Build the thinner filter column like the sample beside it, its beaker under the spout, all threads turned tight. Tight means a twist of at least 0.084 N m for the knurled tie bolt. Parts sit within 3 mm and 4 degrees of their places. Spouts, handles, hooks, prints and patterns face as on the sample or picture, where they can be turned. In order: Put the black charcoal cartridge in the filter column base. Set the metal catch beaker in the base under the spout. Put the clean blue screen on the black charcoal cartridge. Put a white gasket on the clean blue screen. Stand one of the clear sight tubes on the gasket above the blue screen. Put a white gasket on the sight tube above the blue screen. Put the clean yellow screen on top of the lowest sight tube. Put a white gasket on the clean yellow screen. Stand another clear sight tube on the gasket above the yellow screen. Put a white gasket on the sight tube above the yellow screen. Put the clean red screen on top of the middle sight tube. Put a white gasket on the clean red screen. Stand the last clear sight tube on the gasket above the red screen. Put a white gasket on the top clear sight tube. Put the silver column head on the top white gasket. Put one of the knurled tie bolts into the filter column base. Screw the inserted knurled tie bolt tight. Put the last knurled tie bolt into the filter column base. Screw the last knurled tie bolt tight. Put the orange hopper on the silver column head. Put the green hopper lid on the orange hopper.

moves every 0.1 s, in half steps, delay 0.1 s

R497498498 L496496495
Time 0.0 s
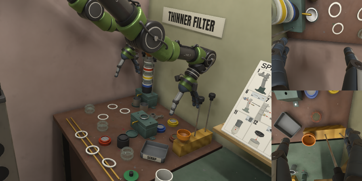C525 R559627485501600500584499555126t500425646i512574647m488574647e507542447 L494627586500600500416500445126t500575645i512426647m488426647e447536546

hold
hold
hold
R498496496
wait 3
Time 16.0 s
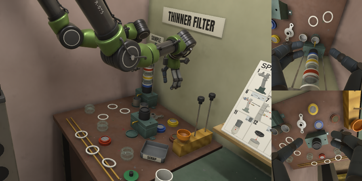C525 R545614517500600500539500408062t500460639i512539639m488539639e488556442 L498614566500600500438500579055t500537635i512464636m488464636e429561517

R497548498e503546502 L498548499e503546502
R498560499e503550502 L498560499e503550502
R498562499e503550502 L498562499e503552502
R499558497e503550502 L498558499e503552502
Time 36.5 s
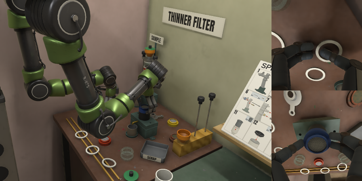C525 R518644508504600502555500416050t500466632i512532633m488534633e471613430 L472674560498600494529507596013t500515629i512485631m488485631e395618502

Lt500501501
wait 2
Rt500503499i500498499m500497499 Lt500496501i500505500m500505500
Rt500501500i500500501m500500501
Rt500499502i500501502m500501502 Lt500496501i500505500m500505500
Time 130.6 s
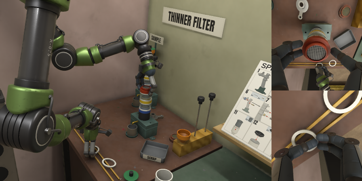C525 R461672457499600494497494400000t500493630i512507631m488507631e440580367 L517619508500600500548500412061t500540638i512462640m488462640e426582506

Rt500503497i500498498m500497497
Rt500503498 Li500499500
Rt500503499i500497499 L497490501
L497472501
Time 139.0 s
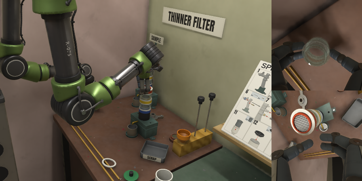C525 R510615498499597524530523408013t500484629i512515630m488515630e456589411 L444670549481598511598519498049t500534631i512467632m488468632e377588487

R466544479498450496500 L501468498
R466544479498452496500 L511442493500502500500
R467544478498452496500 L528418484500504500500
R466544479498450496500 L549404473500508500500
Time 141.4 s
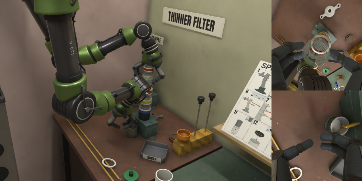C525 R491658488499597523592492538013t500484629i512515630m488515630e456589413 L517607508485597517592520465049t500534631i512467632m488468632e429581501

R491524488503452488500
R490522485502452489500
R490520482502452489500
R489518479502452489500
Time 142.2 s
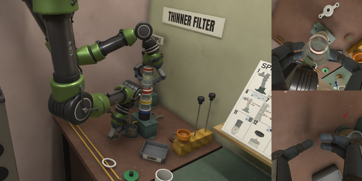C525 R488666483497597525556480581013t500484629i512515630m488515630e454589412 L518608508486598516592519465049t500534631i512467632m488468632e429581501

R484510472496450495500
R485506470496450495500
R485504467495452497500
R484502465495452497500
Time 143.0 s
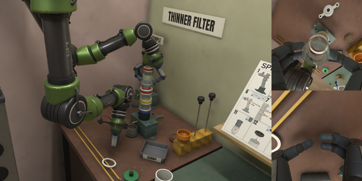C525 R483668472488598516501484599013t500484629i512515630m488515630e450589406 L518608508486598516592519465049t500534631i512467632m488468632e429581501

R482492456491452504500
R481490454491452504500
R481488454490452505500
R481486454490454505500
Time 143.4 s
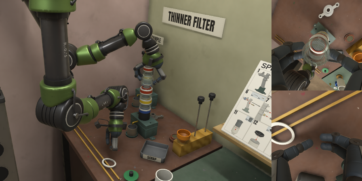C525 R480667464483598507474488596013t500484629i512515630m488515630e448589402 L518608508486598516592519465049t500534631i512467632m488468632e429581501

R483486455492454505500
R485486458494454506500
R487488464495454504500
R489488468497454505500
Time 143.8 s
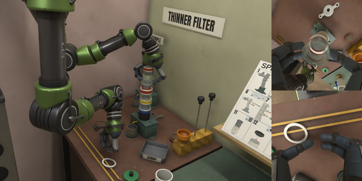C525 R477665457479598497449492586013t500484629i512515630m488515630e446589396 L518608508486598516592519465049t500534631i512467632m488468632e429581501

R490490470500452504500
R491490472500452504500
R492492474501454503500
R494496480501462503500
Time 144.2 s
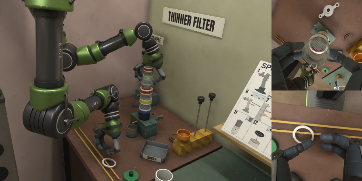C525 R476663451478597490426490566013t500484629i512515630m488515630e444587389 L518608508486598516592519465049t500534631i512467632m488468632e429581501

R494502487501472503500
R495502492
L497498501
hold
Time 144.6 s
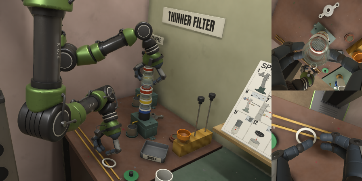C525 R475663448479597486417489554013t500484629i512515630m488515630e443587387 L518608508486598516592519465049t500534631i512467632m488468632e429581501

hold
hold
hold
R497500501 L496498500
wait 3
R500510500503500502500 L495506501502500497500
R501522498506502506500 L495514501505500496500
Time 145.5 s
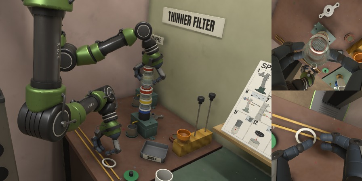C525 R475663448479597487416489554013t500484629i512515630m488515630e443587387 L517607508486598516592519465049t500534631i512467632m488468632e429581501

R501534498507502509500 L495520501505500496500
R501538498505502508500 L497522501
R500534500 L497520501
R498524499 L497518501501500498500
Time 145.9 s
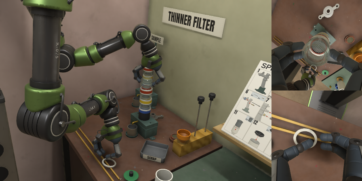C525 R475668448475596490417484554013t500484629i512515630m488515630e443587387 L517610508488598518592518465049t500534631i512467632m488468632e426582501

R498514499
R498506499
Li500505499m500503500
hold
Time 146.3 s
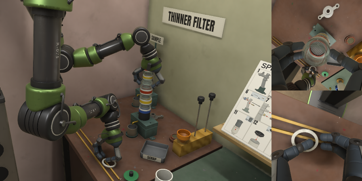C525 R475671448474596490418483554013t500484629i512515630m488515630e443587388 L517613509488598519592518465049t500534631i512467632m488468632e425582501

hold
Rt500503501i500496501m500496501 Lt500495499i500504499m500503500
Rt500504500m500495500 Lt500498500i500501500m500501500
Rt500504500i500495500m500495500 Lt500501501i500499501m500499501
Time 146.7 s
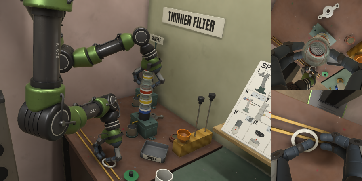C525 R475671448474596490418483554012t500485629i512514630m488514631e443587388 L517613509488598519592518465050t500534631i512467632m488467632e425582501

Rt500504501i500494500m500495500 Lt500502503i500498503m500498503
Rt500504501i500495500m500495500 Lt500503505i500497505m500497505
Rt500504501i500495500m500495500 Lt500504506i500496506m500496506
Rt500501500i500499500m500499500 Lt500504505
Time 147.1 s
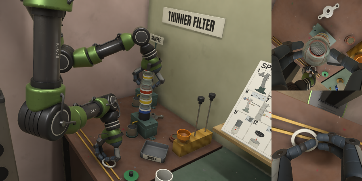C525 R475671448474596490418483554000t500491629i512508631m488508631e443587388 L517613509488598519592518465055t500537634i512464636m488465635e425582501

Rt500502499i500498499m500498499 Lt500502503
Rt500503497i500497498m500497498 L498496499m500499501
Rt500502498i500498498m500498498 L498480499
Rt500503498i500497498m500497498 L498462499
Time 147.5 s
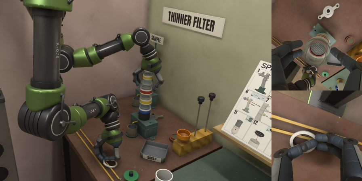C525 R475672448474596490418483554000t500492629i512506631m488506631e443587388 L517613509488598519592518465062t500540639i512461640m488462639e425582500

L497448501
L497446501
L497460501
hold
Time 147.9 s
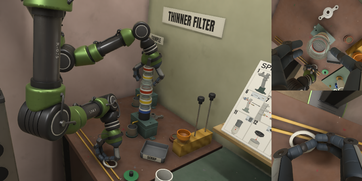C525 R475672448474596490418483554000t500492629i512506630m488506630e443587388 L517606509488598519592518465062t500540639i512461640m488461640e427582501

hold
hold
hold
R497492501
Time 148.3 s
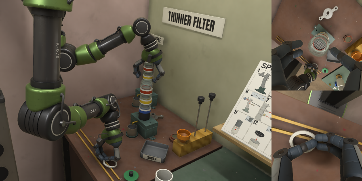C525 R475672448474596490418483554000t500492629i512506630m488506630e443587388 L517603509488598519592518465062t500540639i512461640m488461640e428581501

R497484501
R498478499
R498476499
hold
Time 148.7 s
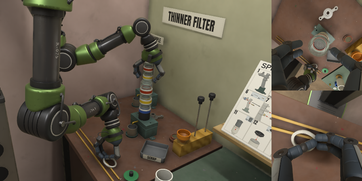C525 R475669448474596490418483554000t500492629i512506630m488505630e443587388 L517603509488598519592518465062t500540639i512461640m488461640e428581501

hold
R498496499
hold
hold
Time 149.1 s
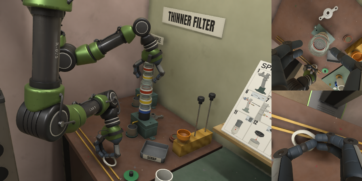C525 R475668448474596490418483554000t500492629i512506630m488505630e442587387 L517603509488598519592518465062t500540639i512461640m488461640e428581501

hold
R497490501 L499492509500498500500t500492491i500508491m500508491
R499478502 L500490523498492499500t500488491i500512491m500512491
R501456505501498498500 L504506547495484497500t500489492i500510493m500510493
R504434512501496498500 L506532567492476493500t500500499i500499500m500499500
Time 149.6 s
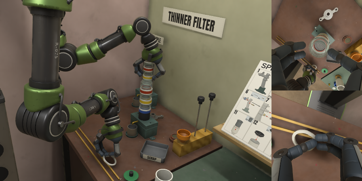C525 R475665448474596490418483554000t500492629i512506630m488505630e442587387 L517603511488598518593517467043t500531631i512471632m488470632e429581501

R514410527502490497500 L514564578489470491500t500498499i500501499m500501499
R524394542503484495500 L518588579488466488500i500502499m500502499
R533388557504478493500 L525606571490466489500
R540388566503476490500 L528614561490468489500
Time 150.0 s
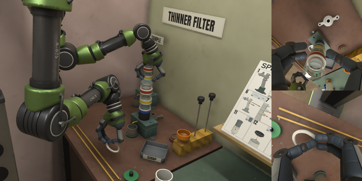C525 R479651453477597490414484549000t500492629i512506630m488505630e443587387 L520613523490599510598511483038t500528630i512473631m488473631e428581505

R542390570503474490500 L531620554493470489500
R545392572505472491500 L530622546493472489500
R544394573505472491500 L531624542493472489500
R546394575506472490500 L531624537495474490500
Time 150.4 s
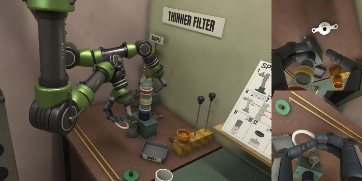C525 R486632465483598490407488534000t500492629i512506630m488505630e446589396 L526634532494600503600506500037t500528630i512474631m488473631e428581508

R545396576508472491500 L527622533497478489500
R546398579508472491500 L522616525498482492500
R547402582508470491500 L514596515500488493500
R549406585508470491500 L508572507
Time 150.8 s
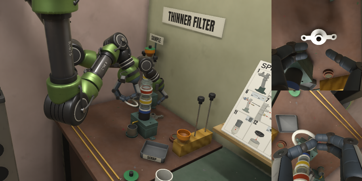C525 R495615478490599491402492518000t500492629i512505630m488505630e452589409 L531654537498600500599502513037t500528630i512474631m488473631e433578511

R550414591510470492500 L502542504
R552424596510468492500
R552440599511468493500
R551460598511470493500
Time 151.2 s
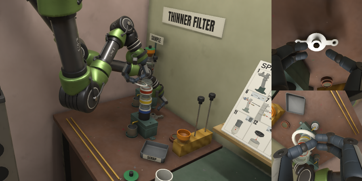C525 R504601494496600495400496500000t500492629i512505630m488505630e458587425 L532662538500600500599500514037t500528630i512474631m488473631e436576512

R539486579510476495500
R525506555508484495500
R513512529
hold
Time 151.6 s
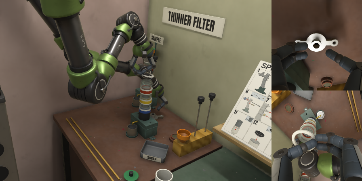C525 R510599507499600499401499487000t500492629i512505630m488505630e463584435 L532662538500600500599500514037t500528630i512474631m488473631e436576512

hold
hold
hold
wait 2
R499498497 L499498497
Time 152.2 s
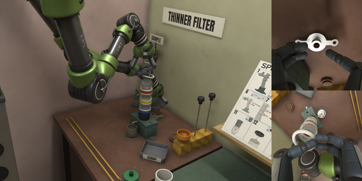C525 R511600508500600500401500486000t500492629i512505630m488505630e463584435 L532662538500600500599500514037t500528630i512474631m488473631e436576512

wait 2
R497508493508500498500 L499508497
R493516491514502497500 L498520499
R493522491514502497500 L498532499
R494522494511502497500 L497538498
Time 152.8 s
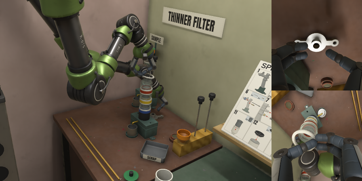C525 R511601507501600505401502487000t500492629i512505630m488505630e461586431 L532664538500600500599500514037t500528630i512474631m488473631e438575513

R495522497 L497536498
R497518498 L498528499
L498518499
R497506498
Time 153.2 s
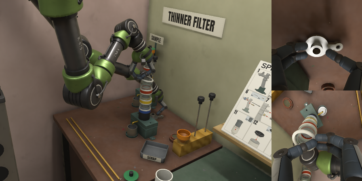C525 R510605507502600508401503487000t500492629i512505630m488505630e460586428 L532669538500600500599500514037t500528630i512474631m488473631e441573514

hold
hold
R498498499
hold
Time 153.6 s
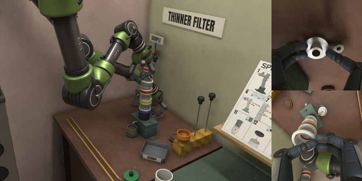C525 R510605507502600508401503487000t500492629i512505630m488505630e460586428 L532670538500600500599500514037t500528630i512474631m488473631e442572514

hold
Rt500503499m500498499 Lt500496500i500504500m500504500
Rt500501500i500499500m500499500 Lt500495500i500505500m500505500
Rt500499500i500501500m500501500 Lt500495500i500505500m500505500
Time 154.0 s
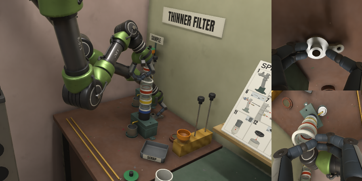C525 R510605507502600508401503487000t500492629i512505630m488505630e460586428 L532671538500600500599500514035t500527630i512474631m488474631e442572514

Rt500498500i500503500m500503500 Lt500495500i500505500m500505500
Rt500496500i500504500m500504500 Lt500495500i500505500m500505500
Rt500493500i500509500m500509500 Lt500495500i500505500m500505500
Lt500501500i500505500m500502500
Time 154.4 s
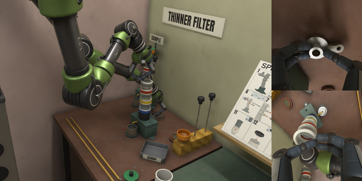C525 R510605507502600508401503487000t500490629i512508630m488507630e460586428 L532670538500600500599500514023t500520630i512481631m488480631e442572514

Rt500496500 Lt500498498i500501499
Lt500495497i500502498m500502498
Lt500495498i500501499m500502499
R498498499
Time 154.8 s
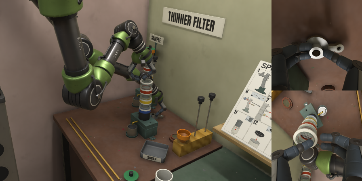C525 R510605507502600508401503487013t500484629i512515630m488515630e460586428 L532671538500600500599500514021t500520629i512482631m488482631e442572514

R498488499 Lt500497499i500502499
R497476498
R497468498
R498468499
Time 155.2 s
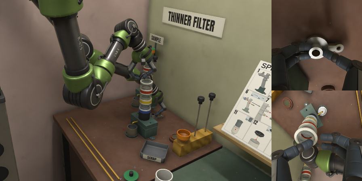C525 R510603507502600508401503487014t500484629i512515630m488515630e460586428 L532671538500600500599500514021t500519629i512482631m488481631e442572514

R498478499
hold
Li500503499
Lm500503499
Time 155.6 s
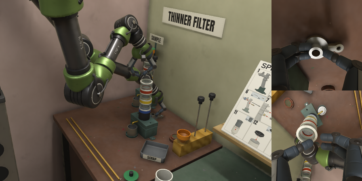C525 R510600507502600508401503487014t500484629i512515630m488515630e461586430 L532671538500600500599500514021t500519629i512482631m488481631e442572514

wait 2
R509488496501502498500t500491500i500509500m500509500 L498486499
R526480492500504500500t500490500i500510500m500510500 L498470499
R557480487500510500500 L498444496498502499500
R583486482497516501500 L496420495498508499500
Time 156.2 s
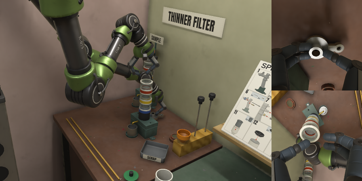C525 R513598506502600508401503489029t500476629i512523630m488523630e462586431 L532668538500600500599500514021t500519629i512482631m488482631e440573514

R605494477497520501500 L493396491500518500500t500496498
R619498473497522501500 L491380488500528500500
R624502472497524501500 L490374485500536500500
R627504471496524500500 L488376481500542500500m500503498
